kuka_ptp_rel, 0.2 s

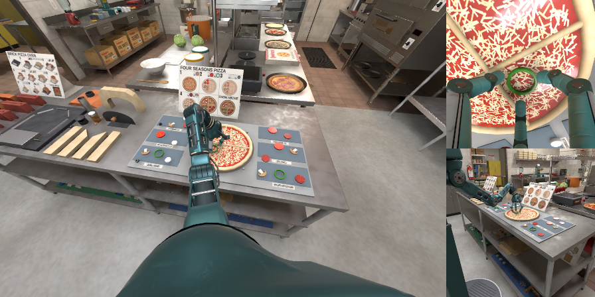R joints 3 49 66 -41 -103 -114, 622 -97 53, 0 0 -100, -13 99 0, 56, tips 0 -36 153, 31 18 152, -31 18 152. Torso joints 626. Base. Head -14 50. Camera 105 -19 656, 62 -16 -77, -25 -97 0

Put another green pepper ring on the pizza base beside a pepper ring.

PTP_REL {A1 2.68, A2 -1.77, A3 7.91, A4 -0.18, A5 -3.13, A6 -5.97}
GRIP(64.3)
SET_thumb({thumb_x 0.0, thumb_y -2.2, thumb_z 0.0})
SET_index({index_x 1.9, index_y 1.0, index_z 0.0})
SET_middle({middle_x -2.0, middle_y 1.0, middle_z 0.0})
